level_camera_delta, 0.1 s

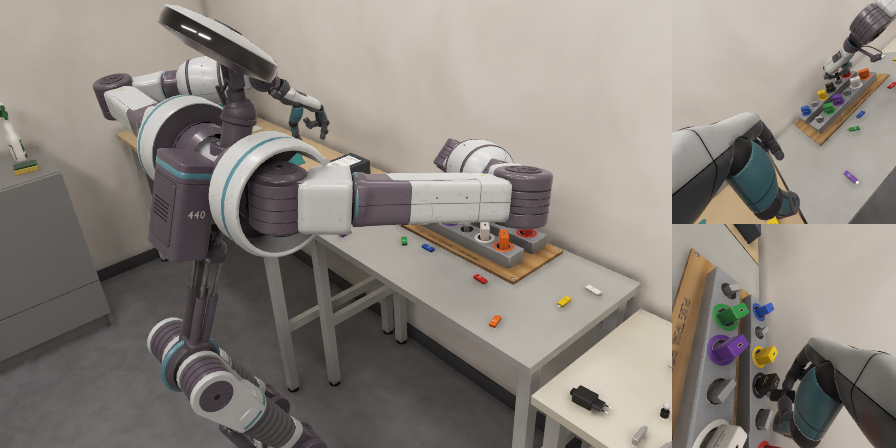R 376 860 1588, 56 83 -3, 9 -2 100, 4, tips 24 40 133, 27 72 136, 8 56 78. L -143 684 1769, 0 100 1, -92 0 -38, 37, tips 21 -18 153, 21 -97 154, 9 -55 93. Base. Camera 1008, -5 50 87, 100 9 0

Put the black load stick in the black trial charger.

R525495534499507476496t501507497i501492496m500500500 L500500500500500500499t500500500i500499501m500501500 B500500500
